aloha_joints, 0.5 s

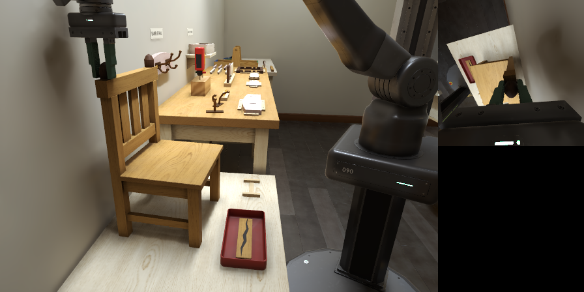R joints 45 60 24 0 96 117, 520 -551 438, 0 0 -100, 31 -95 0, 27. Torso joints 457. Base. Camera 942 35 531, -78 -51 -37, -55 83 1
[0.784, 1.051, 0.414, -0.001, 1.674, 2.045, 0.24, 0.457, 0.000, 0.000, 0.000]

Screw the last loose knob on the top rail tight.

[0.783, 1.049, 0.418, -0.001, 1.674, 1.832, 0.38, 0.457, 0.000, 0.000, 0.000]
